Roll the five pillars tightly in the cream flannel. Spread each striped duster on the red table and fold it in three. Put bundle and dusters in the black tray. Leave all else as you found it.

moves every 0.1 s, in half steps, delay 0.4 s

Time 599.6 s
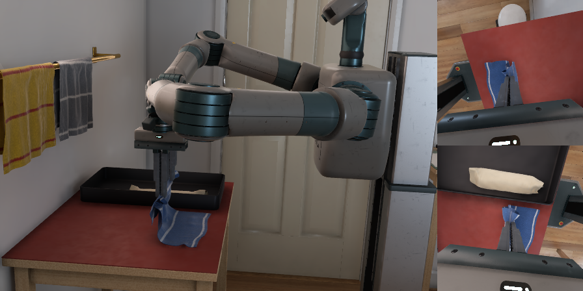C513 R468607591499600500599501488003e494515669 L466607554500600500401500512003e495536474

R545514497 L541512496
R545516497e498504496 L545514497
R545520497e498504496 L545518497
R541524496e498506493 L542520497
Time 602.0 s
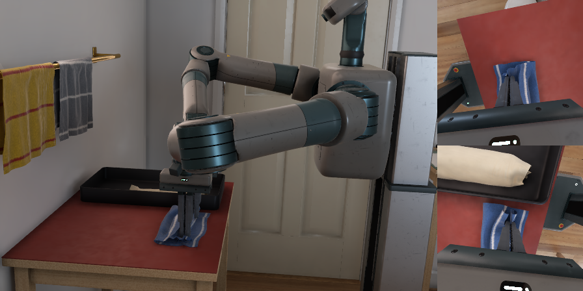C513 R487632589499600500599501488003e491525664 L483632552500600500401500512003e498549470

L502502501
R502502501
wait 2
L502500501
hold
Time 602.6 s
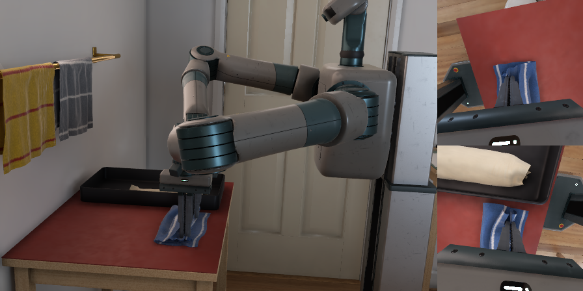C513 R487632589499600500599501488003e491526664 L483632552500600500401500512003e498549470

L502502501
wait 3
R503500502500500500504 L503500500500500500510
R506500502 L506500499500500500505
R509502502500500500506 L510500500500500500508
R512502501 L513500500
R513500500500500500505 L513500500500500500507
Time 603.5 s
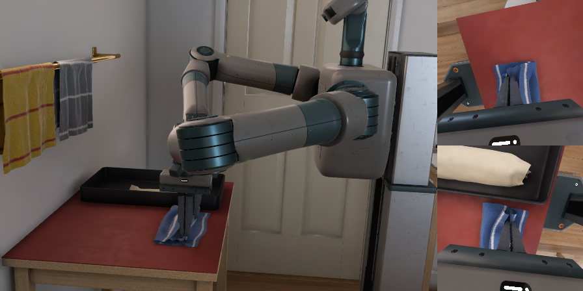C513 R487632589499600500599501488005e491526664 L483632552500600500401500512003e498549470

R513500500 L510500500
R510500500500500500505 L510500500500500500506
R510502500 L510500500
R510502500500500500506 L512502501500500500505
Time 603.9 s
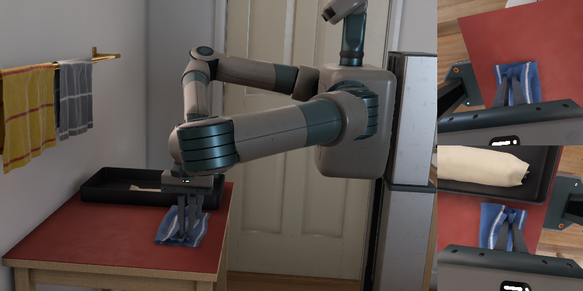C513 R488633589499600500599501488016e491526664 L484632552500600500401500512017e498549469

R512500501 L512502501
R512502501498500499505 L510500500500500500505
R512502501 L510500500
R510502500498500499506 L510500500498500499506
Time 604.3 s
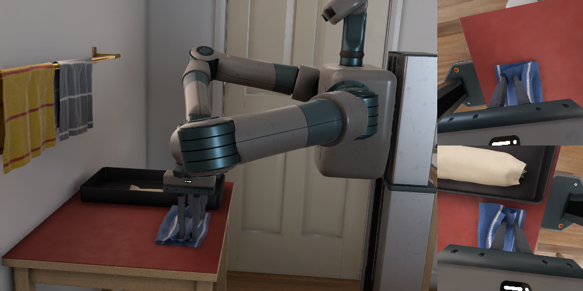C513 R490633588499600500599501488027e491526664 L486632551500600500401500512027e498550469

R510502500
L506502502
R507500501501500498500 L504502501500500500500
L504500501
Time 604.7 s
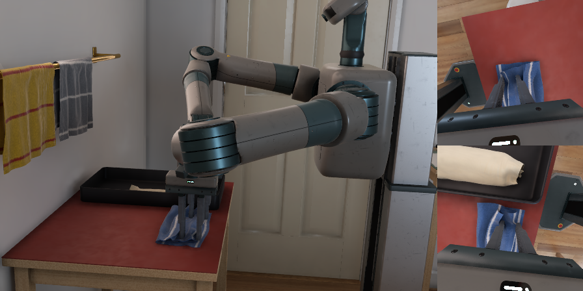C513 R491633588499600499599501488038e491526664 L487633551500600500401500512038e499550469

hold
hold
L503500502500500500497
R502494501 L503492502500500500496
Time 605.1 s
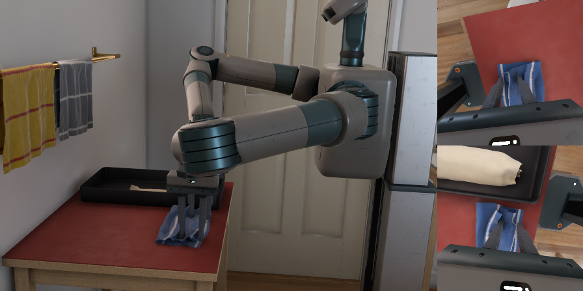C513 R492633588499600500599501488038e491526663 L488633551500600500401500512038e499550469

R502486501500500500497 L502484501
R502476501500500500496 L500472503
R500466503 L498464503
R496466505 L491466508
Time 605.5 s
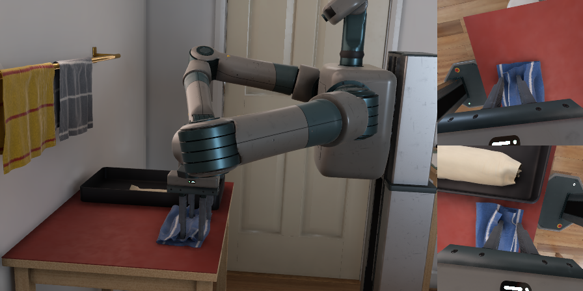C513 R492633588499600500599501488038e491526663 L488633551499600500401499512035e499550469

R488472509 L483474512
R480482513 L474484518
R473490515500500500497 L467490520500500500497
R469494517 L463494522
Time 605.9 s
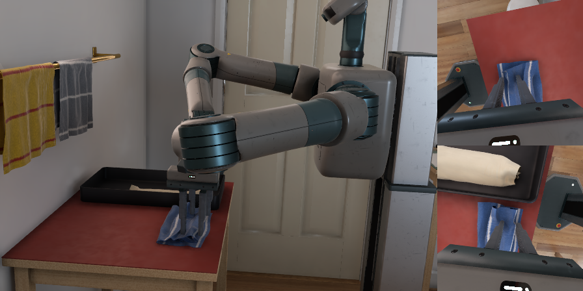C513 R492629588499600500599501488034e491524664 L488629551500600500401500512034e499548468

R470498520500500500496 L463496522500500500497
R475504516 L468502521
R485512513499500502494 L477508517500500500494
R494522508 L489520511
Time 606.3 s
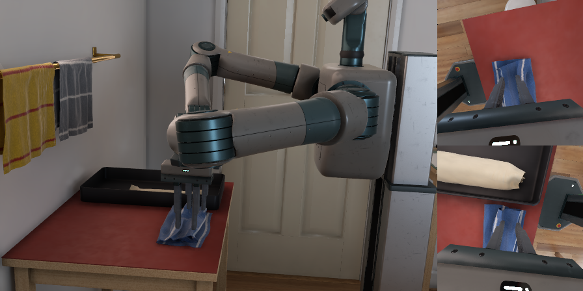C513 R488626590500600500599500488031e492522667 L482626554500600500401500512031e496546472

R502528504e497518498 L498528506499500502497
R504526501500500500500e496516495 L503530502
R507522501 L506524502
R504512501500500500497 L504514501
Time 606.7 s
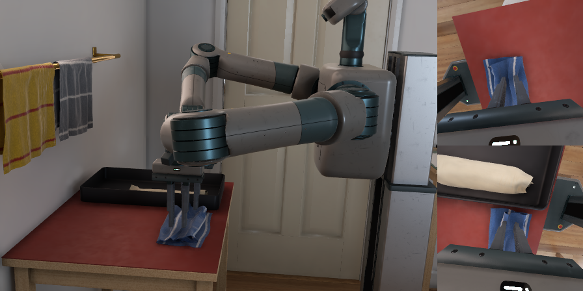C513 R484627593500600500599500488021e492523669 L478627557500600500401500512022e494547474

R504506501 L504506501
hold
hold
hold
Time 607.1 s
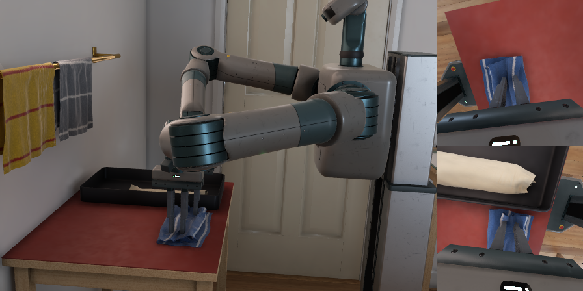C513 R485632593500600500599500488018e492526668 L478632557500600499401500512019e493550476

L502500501
R502500501
L502502501
R502502501
L502502501
R503500502
hold
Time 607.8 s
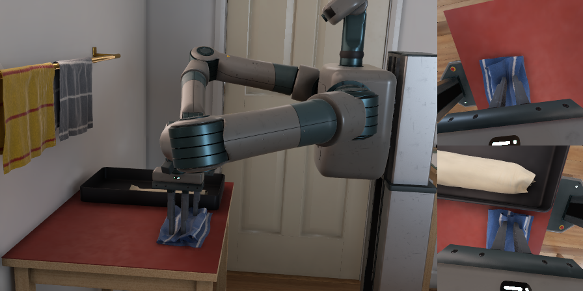C513 R485632593500600500599500488018e492526668 L478632557500600499401500512019e494550476

hold
R502500501
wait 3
R502500501500500500506 L502500501500500500503
R499500502 L499500502
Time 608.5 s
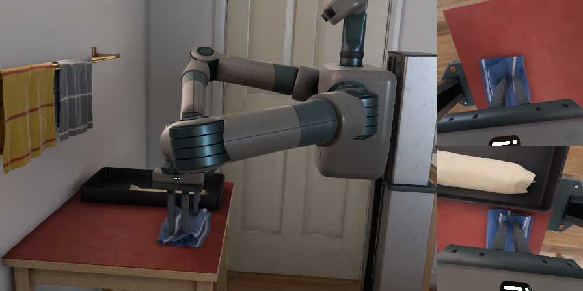C513 R485632593500600500599500488018e492526668 L478633557500600499401500512019e494551476

R496500502500500500510 L499500502500500500504
R493500502 L496500502
R493500502500500500505 L496500502500500500504
R493500502 L496500502
R493500502499500502505 L496502502500500500504
R493502502 L496500502
